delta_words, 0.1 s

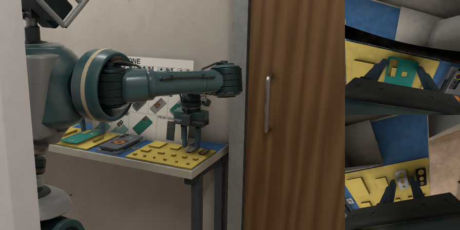R 59 497 1529, 0 100 0, 89 0 -46, 36. L -309 503 1747, 5 100 8, 87 0 -49, 83. Base. Camera 527, 0 25 97, 100 1 0

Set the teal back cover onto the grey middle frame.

L left 3 up 12 near 6 tipaway 0 open 11 B500500500
